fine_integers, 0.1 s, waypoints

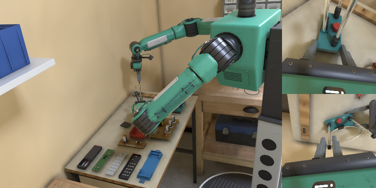R 713 5 196, 1 0 -100, -58 82 -1, 17. L 653 92 21, 55 -61 -57, -75 -67 0, 58. Base. Camera -338 1208 887, 59 -67 -45, -78 -61 -11
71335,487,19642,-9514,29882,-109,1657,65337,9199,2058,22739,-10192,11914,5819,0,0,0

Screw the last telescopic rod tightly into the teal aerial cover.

71389,592,19581,1612,31288,-77,0,65385,9200,1961,22629,-10238,11847,5223,22,-13,-5
